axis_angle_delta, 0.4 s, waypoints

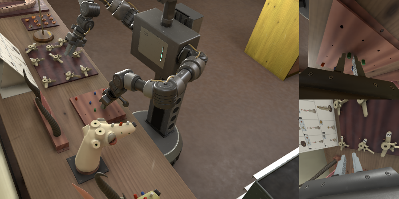R 479 -314 176, 50 -9 -86, -86 -1 -50, 20. L 480 33 45, 7 -40 -91, 99 16 0, 22. Base. Camera 1165 901 1162, -56 -46 -68, -72 68 13

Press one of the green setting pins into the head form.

right position: 0.0 0.0 0.0; rotation: 0.92 -0.39 -0.08 0.2
left position: 0.0 0.0 0.0; gripper: 0.0
base: 0.0 0.0 0.0
